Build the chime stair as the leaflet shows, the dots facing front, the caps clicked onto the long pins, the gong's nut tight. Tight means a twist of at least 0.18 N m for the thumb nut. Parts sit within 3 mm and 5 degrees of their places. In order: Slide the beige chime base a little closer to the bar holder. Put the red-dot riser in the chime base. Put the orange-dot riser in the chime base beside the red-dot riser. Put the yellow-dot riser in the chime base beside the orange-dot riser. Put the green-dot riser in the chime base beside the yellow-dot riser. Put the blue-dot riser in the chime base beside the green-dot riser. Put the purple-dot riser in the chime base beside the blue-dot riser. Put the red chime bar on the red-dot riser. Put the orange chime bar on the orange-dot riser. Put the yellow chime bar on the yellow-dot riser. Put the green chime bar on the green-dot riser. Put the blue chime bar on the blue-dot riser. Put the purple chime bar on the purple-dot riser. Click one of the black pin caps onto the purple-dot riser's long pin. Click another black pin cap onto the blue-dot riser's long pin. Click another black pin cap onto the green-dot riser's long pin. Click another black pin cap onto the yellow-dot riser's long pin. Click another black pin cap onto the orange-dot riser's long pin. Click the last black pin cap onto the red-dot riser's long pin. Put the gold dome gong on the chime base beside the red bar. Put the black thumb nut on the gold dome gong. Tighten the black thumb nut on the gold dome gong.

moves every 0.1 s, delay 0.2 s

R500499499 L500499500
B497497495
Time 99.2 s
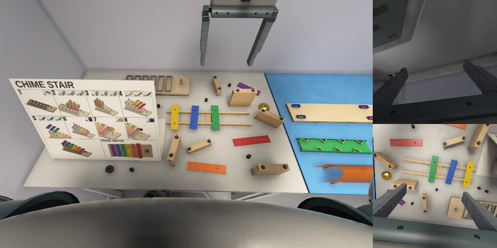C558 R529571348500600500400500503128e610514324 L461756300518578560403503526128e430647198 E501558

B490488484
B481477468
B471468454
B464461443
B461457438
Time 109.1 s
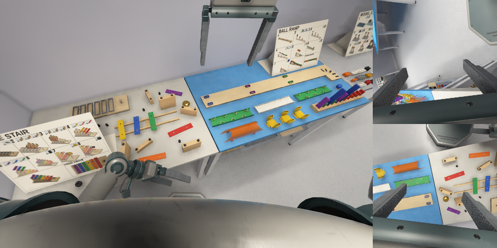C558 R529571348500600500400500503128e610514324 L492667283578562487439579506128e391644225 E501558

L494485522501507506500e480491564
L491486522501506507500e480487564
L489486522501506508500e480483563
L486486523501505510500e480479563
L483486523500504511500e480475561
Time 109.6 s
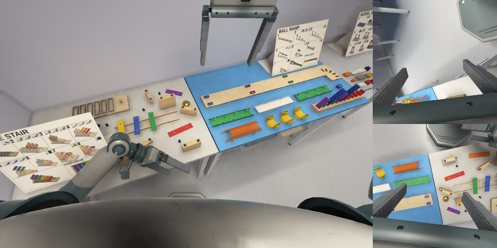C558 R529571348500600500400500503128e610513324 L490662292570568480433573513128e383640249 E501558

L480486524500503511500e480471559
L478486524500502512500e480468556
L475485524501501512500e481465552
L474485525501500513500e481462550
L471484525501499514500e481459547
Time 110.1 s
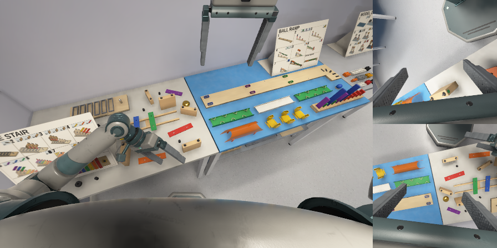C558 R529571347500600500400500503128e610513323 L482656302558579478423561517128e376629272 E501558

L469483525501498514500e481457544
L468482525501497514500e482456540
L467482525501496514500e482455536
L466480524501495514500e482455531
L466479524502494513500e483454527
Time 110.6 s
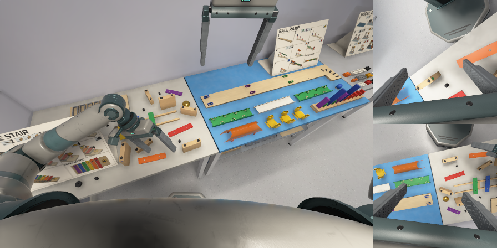C558 R529571347500600500400500503128e610513323 L470650312542589481412545515128e368612289 E501558

L465478523502493513500e484454523
L465478522502492513500e484455519
L465477521502491512500e485456516
L466476519502491511500e486457513
L466476518502491511500e486458510
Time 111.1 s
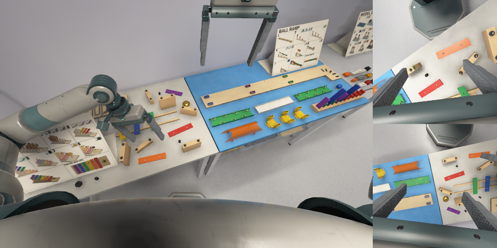C558 R529571347500600500400500503128e610513323 L456642322528595487404529507128e361594298 E501558

L467476516502491510500e488460507
L468476515502490510500e488462505
L470476513502490509500e489464503
L472476512502490508500e490466502
L473477510502490508500e490468500
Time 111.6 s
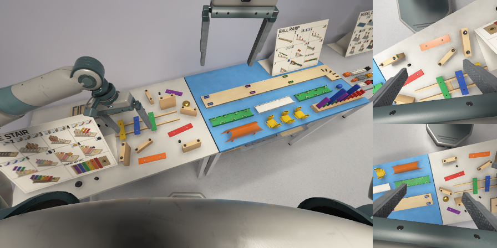C558 R529571347500600500400500503128e610513323 L443633329515599493401515494128e356578301 E501558

L474478508502491507500e491471498
L476479507502491506500e492473497
L478481506502491505500e493476496
L480482505501492505500e494479497
L482483504501493505500e494481497
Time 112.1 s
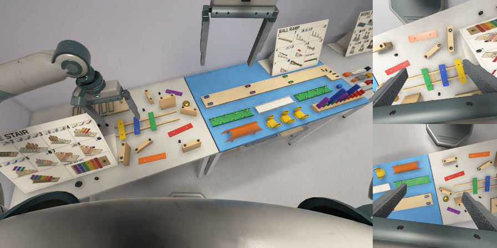C558 R529571347500600500400500503128e610513323 L433624333507600497402506482128e352566299 E501558

L484484503501493504500e497484498
L486486503501494503500e495486496
L488488502501494503500e495488496
L490490501501495502500e496490496
L492491500501496502500e498492498
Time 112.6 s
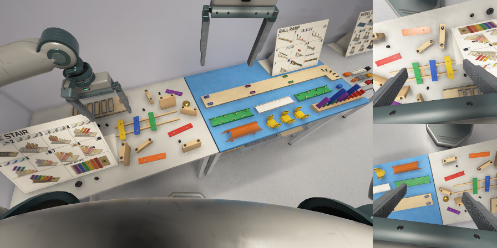C558 R529571347500600500400500503128e610513323 L426619335502600499404502473128e349559297 E501558

L494493500e499493499
L496495500501498501500e499496499
hold
L500498499
hold
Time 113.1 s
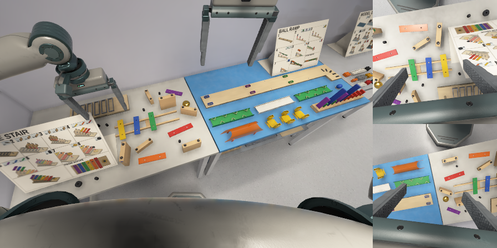C558 R529571347500600500400500503128e610513323 L423616335501600500405501469128e348556296 E501558

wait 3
L502498498
hold
L502498498
hold
hold
L498489502500500500460
L492481508500500501460
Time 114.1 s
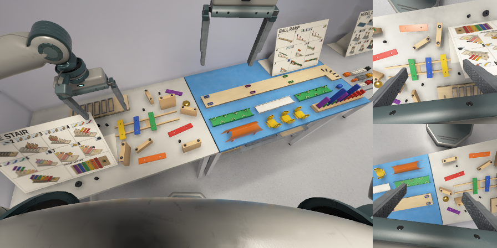C558 R529571347500600500400500503128e610513323 L424616335500600500405500469128e348556296 E501558

L480482520500500501460
L468492532500500500460
L458508543500500500460
L451522550500500500473
L447533553
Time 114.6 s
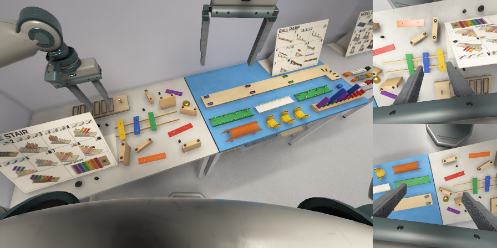C558 R529571347500600500400500503128e610513323 L415612344500600500405500469043e347555294 E501558

L446538554
L446540554
L446541554e509512513
L447542554
L447542554
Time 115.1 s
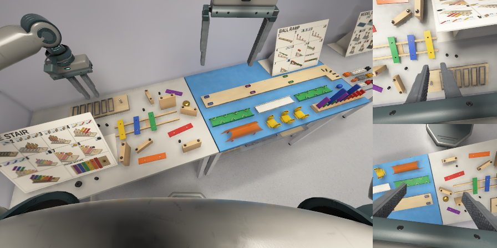C558 R529571347500600500400500503128e610513323 L394627366501600498405501469026e348560295 E501558

L448545552
L450549550
L454556546
L460562540
L470568530
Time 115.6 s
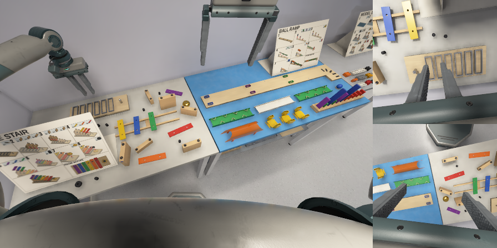C558 R529571347500600500400500503128e611513323 L374645387501600498405501469026e356567305 E501558

L480570520e536533527
L490563510e531530521
L496551504
L500535500
L501522499501500502500
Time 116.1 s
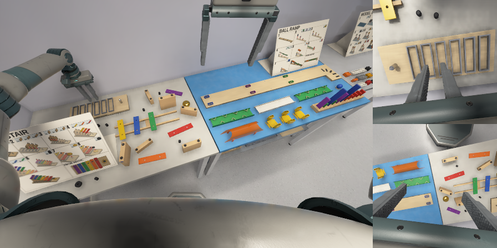C558 R529571347500600500400500503128e611513323 L365671396501600499405501469026e368579314 E501558

hold
L501504499
hold
hold
hold
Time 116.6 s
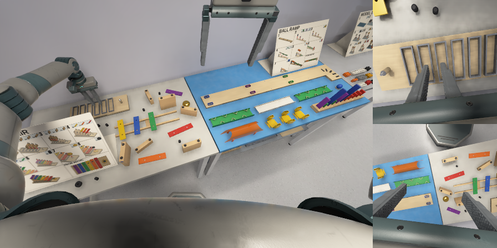C558 R529571347500600500400500503128e610513323 L365677396499600500405499469026e371582315 E501558

hold
L502505498
L502511498501501499500
L503518498
L502520499
L502517499
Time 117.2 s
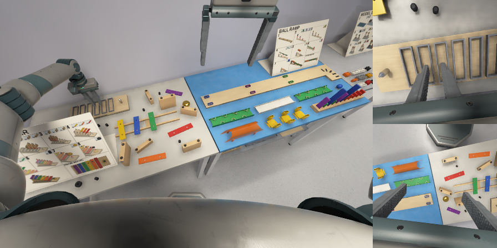C558 R529571347500600500400500503128e610513323 L365680396500600500405500469026e372583315 E501558

L501511498
L501505498
hold
hold
hold
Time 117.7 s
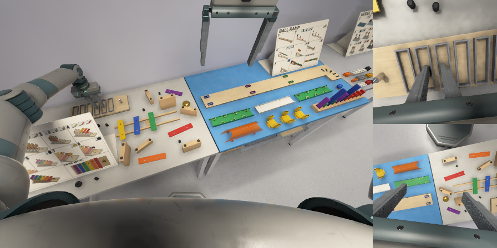C558 R529571347500600500400500503128e610513323 L366685396500600500405501469026e374586316 E501558

L501498499500500500486
hold
hold
hold
L501498499500500500492
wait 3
L502495499
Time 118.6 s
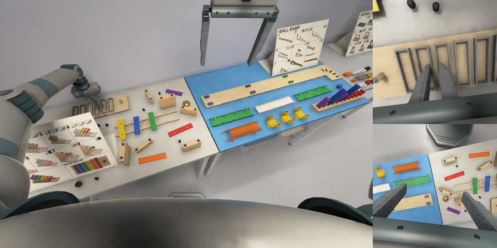C558 R529571347500600500400500503128e610513323 L365686396500600500405500469019e374587316 E501558

L502492498
L506491496
L510489492
L516489487
L519489484
L518491485
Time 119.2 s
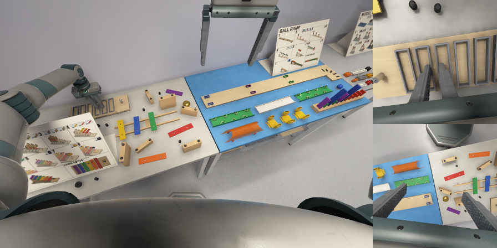C558 R529571347500600500400500503128e611513322 L368685393500600500405500469019e372586313 E501558

L514494488
L509491493
L506492496
L503492498
L501494498
